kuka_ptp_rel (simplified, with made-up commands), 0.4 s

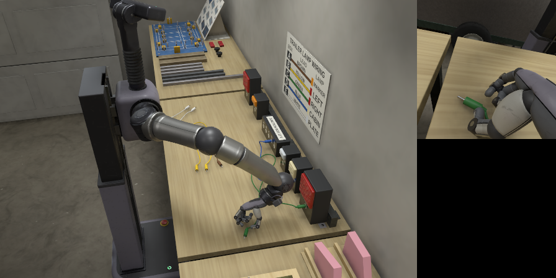R joints 109 48 19 63 122 97 33, 361 -473 836, -26 -48 -84, -88 47 0, 13, tips 15 21 91, 14 57 92, 6 36 63, -9 34 55. Torso joints 736. Base. Camera 112 -1310 1845, 12 80 -59, 98 -18 -4

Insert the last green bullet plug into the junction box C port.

PTP_REL {A1 -2.70, A2 -0.09, A3 0.32, A4 -2.01, A5 -0.12, A6 -1.43, A7 -1.60}
GRIP(12.6)
